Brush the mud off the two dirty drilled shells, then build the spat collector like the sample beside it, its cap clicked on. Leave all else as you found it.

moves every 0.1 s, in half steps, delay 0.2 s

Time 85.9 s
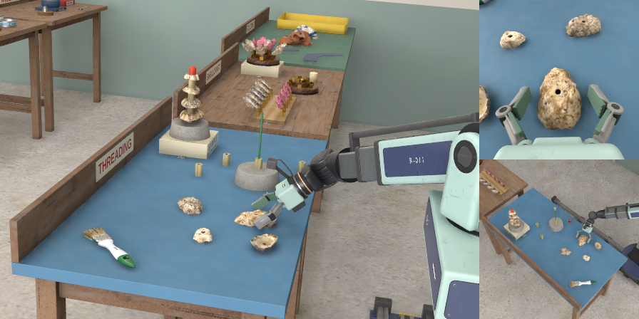C520 R519681647424564497496500600096e571635627

hold
R500500500500500500463
hold
hold
hold
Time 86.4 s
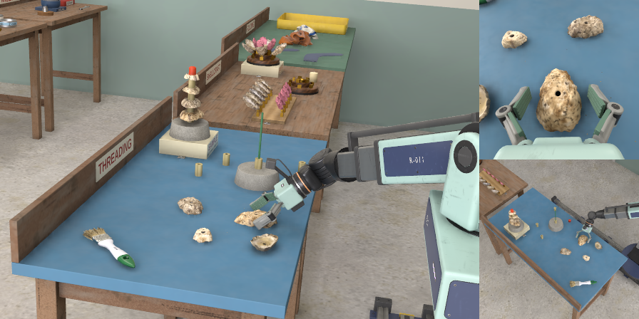C520 R518681646424564496494500600096e571635628

hold
hold
hold
hold
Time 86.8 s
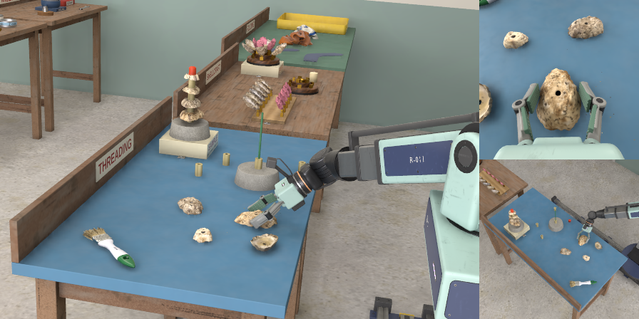C520 R519680646424564496494500600070e571634628

R497464510500502500500
R495422522500504500500
R493394544500510500500
R493396565502514501500
R489404583501518502500
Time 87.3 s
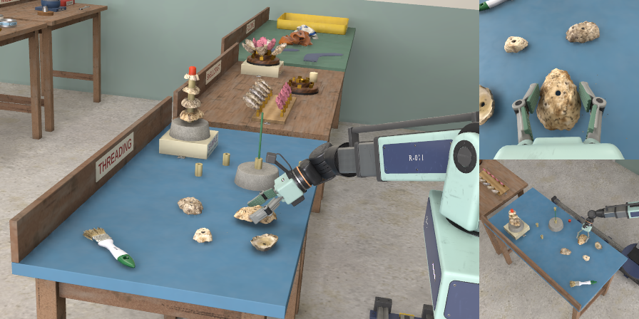C520 R518675648424565496495500600070e571630628

R489410591499520502500
R489410591499520502500
R489412591500520500500
R489410591502520501500
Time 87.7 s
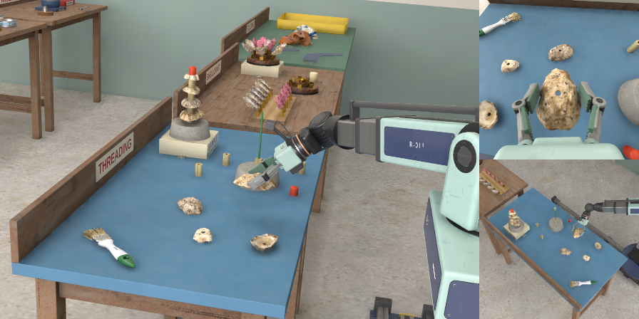C520 R517657661424564504505500600070e569615636

R490410593502520501500
R492412594501520502500
R497416597499520502500
R507424600499520502500
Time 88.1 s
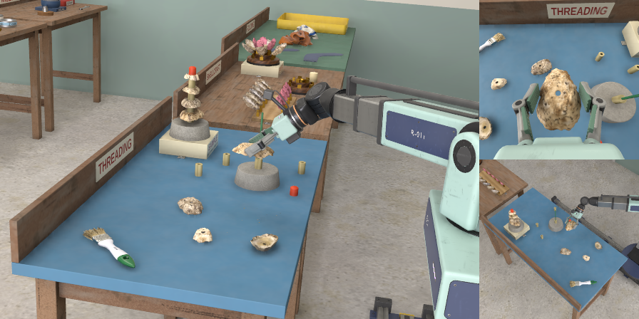C520 R515641677425565513517500599070e567602646

R516432605500522500500
R530444607500522500500
R538458608502520501500
R542474596502518501500
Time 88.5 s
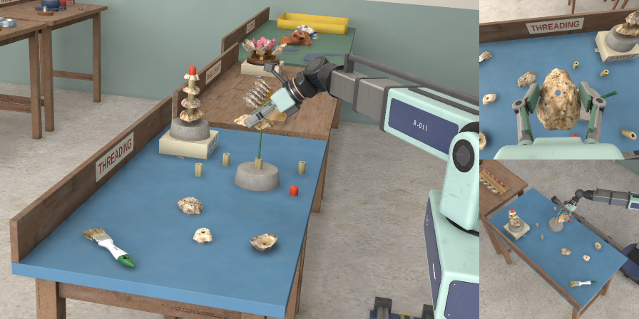C520 R516627695427564522529500596070e566590659

R539490579502514501500
R525496547
R513500521500504500500
R503500505
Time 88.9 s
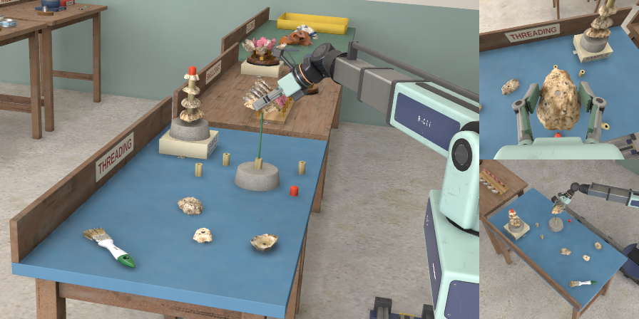C520 R522622712429564530539500592070e570586671

hold
hold
R495512503
R489524507
R489534509
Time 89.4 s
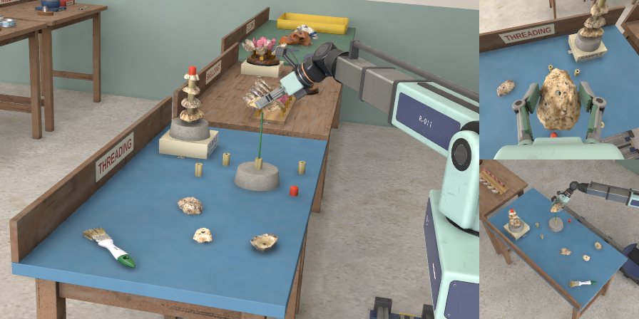C520 R524622715430564532541500591070e571586673

R491536508
R497536503
R498536501
R500540500
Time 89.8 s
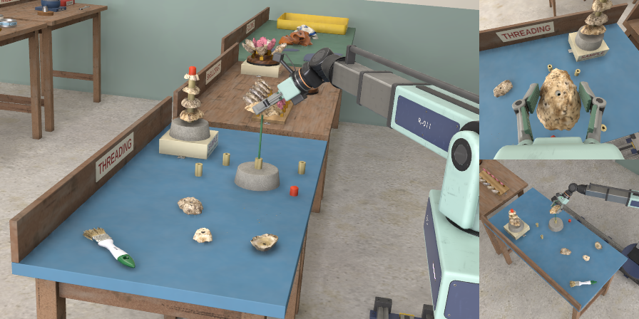C520 R522627716430564532541500591070e569590674

R500548500
R500566500
R500586500
R502606501
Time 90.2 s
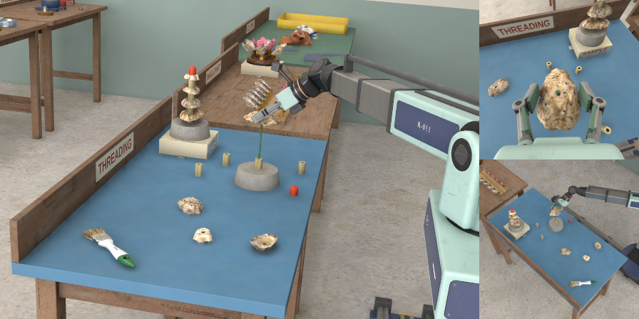C520 R522634716430564532541500591070e569596675

R502612501
R502604499
R501590498
R501568498
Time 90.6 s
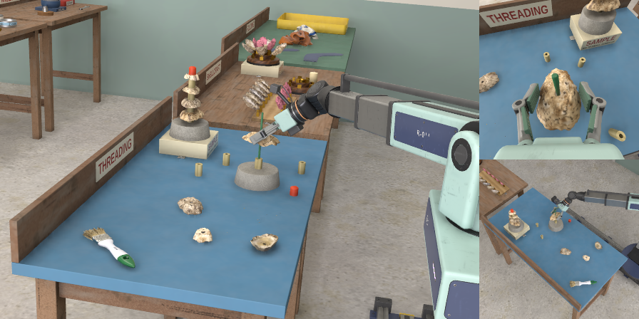C520 R522651717430564532541500591070e569611675

R500550500
R500526500
hold
hold
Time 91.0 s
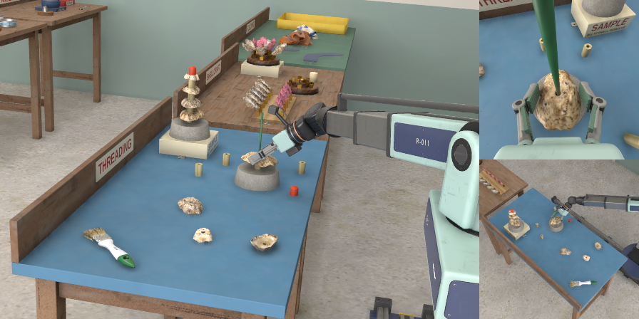C520 R522665716430564532541500591070e569623675

R500502500501500498523
hold
hold
hold
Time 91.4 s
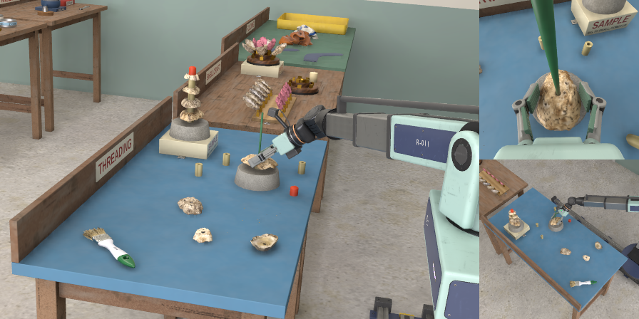C520 R522666716430564532541500591072e569624675

hold
hold
R517462493498502499460
R537428488497504497460
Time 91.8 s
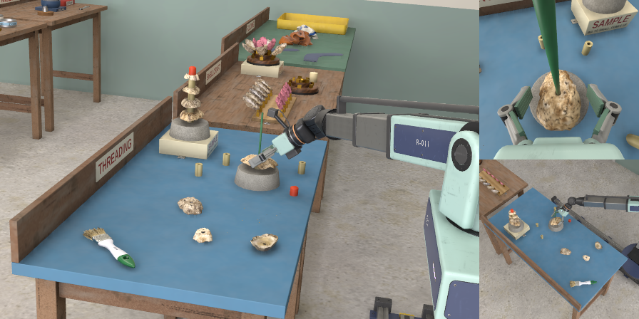C520 R522666716430564532541499591093e569624675

R557414505491508487460
R568430531487512479463
R577460561485516474500
R589486573483518474500
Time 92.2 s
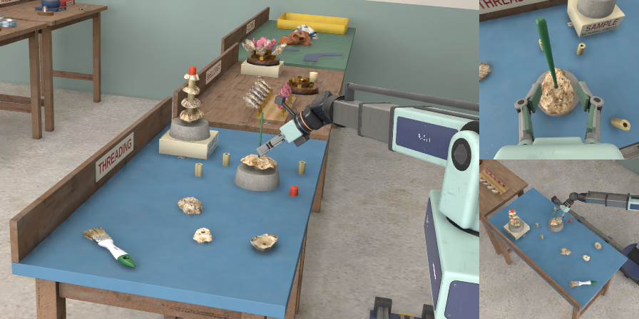C520 R529655716434568532544500590052e573615674

R594510577483518474500
R592528576483518472500
R585550570485518473500
R576566561485516474500
